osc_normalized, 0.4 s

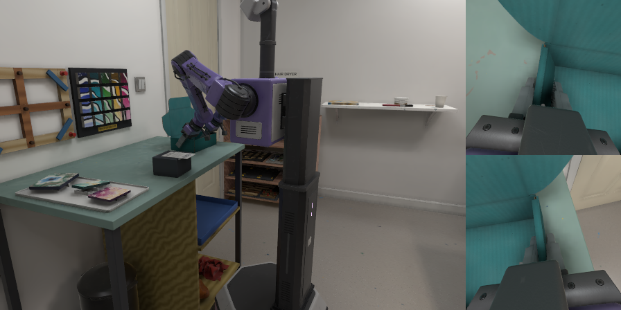R 546 -250 29, 64 1 -77, 6 -100 4, 14. L 536 -37 36, 64 9 -76, 5 -100 -8, 31. Base. Camera -458 1162 383, 48 -84 -26, -87 -50 0

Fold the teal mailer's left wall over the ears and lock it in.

[0.000, 0.000, 0.000, 0.000, 0.000, 0.000, 0.79, -0.002, 0.014, -0.006, -0.087, -0.006, -0.007, 0.62, 0.000, 0.000, 0.000]
